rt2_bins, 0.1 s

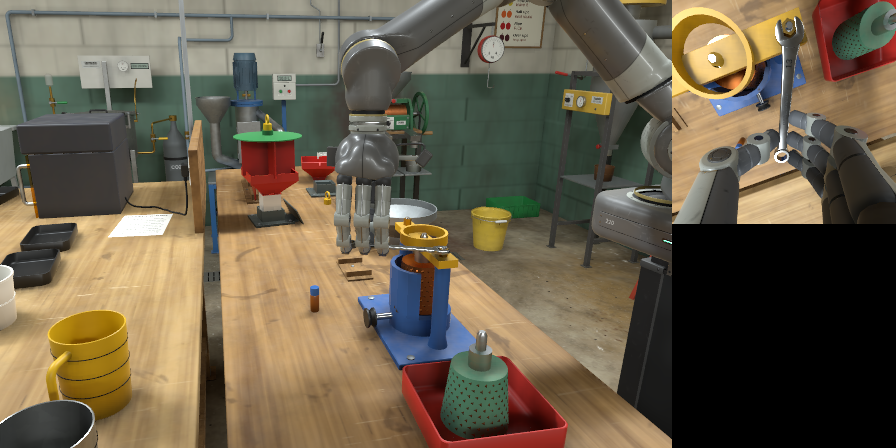R 634 -100 195, 3 7 -100, 53 84 8, 7, tips 0 -17 175, 30 14 178, 0 13 177, -30 15 177. Camera 982 648 486, -35 -89 -30, -93 37 0

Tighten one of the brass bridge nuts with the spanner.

0 123 122 128 128 128 114 255 128 128 128 128 128 128 128 128 128 128 128 128
